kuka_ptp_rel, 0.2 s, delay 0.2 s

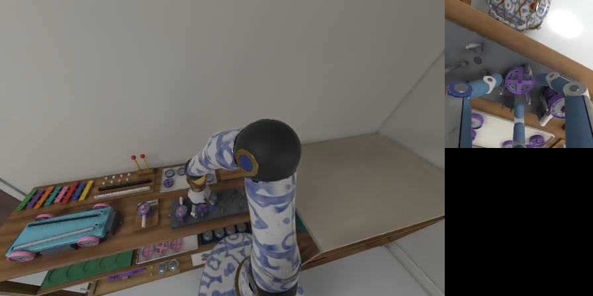R joints -9 14 18 129 -6 38 -53, 364 150 848, -1 1 -100, 9 100 1, 60, tips 0 -38 147, 33 19 147, -33 20 147. Torso joints 453. Base. Camera 22 133 1485, 73 -17 -66, -22 -98 0

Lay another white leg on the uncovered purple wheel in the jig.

PTP_REL {A1 2.62, A2 0.63, A3 -4.02, A4 -2.78, A5 1.02, A6 1.84, A7 6.65}
GRIP(60.7)
